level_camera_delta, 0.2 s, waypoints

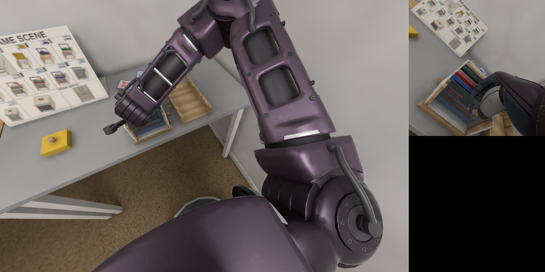R -219 374 314, -8 98 18, -46 -20 86, 15, tips 12 26 104, 19 53 105, 5 53 103, -8 35 52, -18 33 48. Base. Camera 500, 0 85 53, 100 0 0

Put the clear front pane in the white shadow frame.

R501490500500500500507t500497500i500506500m501512502r500500501l500500502 B500500500
